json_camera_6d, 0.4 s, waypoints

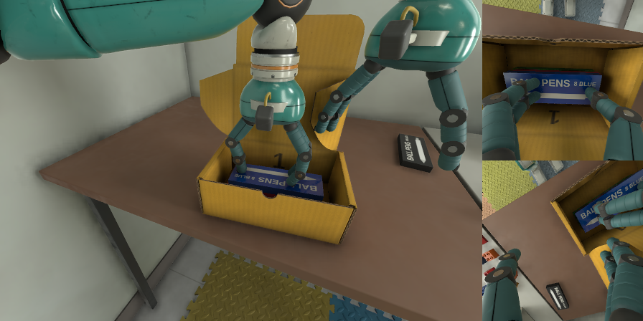R 183 -31 276, 1 83 55, -71 -38 60, 126, tips 0 -75 145, 12 75 146, -12 69 149. L 43 15 348, 0 85 53, -96 -15 24, 69, tips 0 44 145, 12 -43 147, -12 -43 147. Base. Head 16 34. Camera 1050, 0 -83 -56
{"right": {"position": [0.183, -0.031, 0.276], "rotation": [-0.708, 0.398, -0.584, -0.706, -0.382, 0.596], "gripper": 0.126, "thumb": [0.000, -0.075, 0.145], "index": [0.012, 0.075, 0.146], "middle": [-0.012, 0.069, 0.149]}, "left": {"position": [0.043, 0.015, 0.348], "rotation": [-0.283, 0.512, -0.811, -0.959, -0.147, 0.242], "gripper": 0.069, "thumb": [0.000, 0.044, 0.145], "index": [0.012, -0.043, 0.147], "middle": [-0.012, -0.043, 0.147]}, "base": [0.000, 0.000, 0.000], "head": [0.277, 0.592]}

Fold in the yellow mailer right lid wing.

{"right": {"position": [0.176, -0.045, 0.297], "rotation": [-0.705, 0.400, -0.586, -0.709, -0.383, 0.592], "gripper": 0.126, "thumb": [0.000, -0.075, 0.145], "index": [0.012, 0.074, 0.147], "middle": [-0.012, 0.078, 0.144]}, "left": {"position": [0.042, 0.023, 0.352], "rotation": [-0.281, 0.503, -0.817, -0.960, -0.157, 0.232], "gripper": 0.073, "thumb": [0.000, 0.044, 0.146], "index": [0.012, -0.043, 0.147], "middle": [-0.012, -0.048, 0.148]}, "base": [0.000, 0.000, 0.000], "head": [0.276, 0.592]}
